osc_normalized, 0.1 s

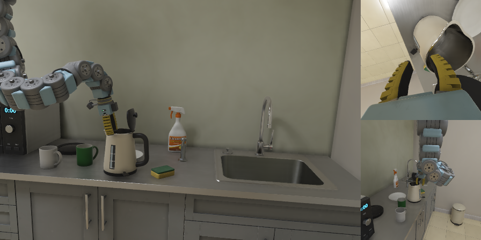R 542 51 1148, 22 3 -98, 25 97 9, 43. Base. Camera 582 -1278 1462, 20 96 -19, 98 -19 4

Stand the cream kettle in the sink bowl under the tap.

[0.025, -0.003, -0.075, -0.003, -0.007, -0.006, 0.09, 0.002, -0.001, 0.000]
